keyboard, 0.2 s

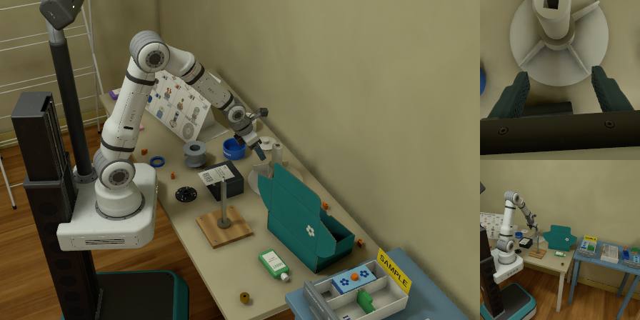R 74 1237 1599, 39 90 18, 41 0 -91, 68. Base. Camera 1409, 1 62 78, 100 -1 0

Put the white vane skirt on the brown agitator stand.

> d11 r2 w6
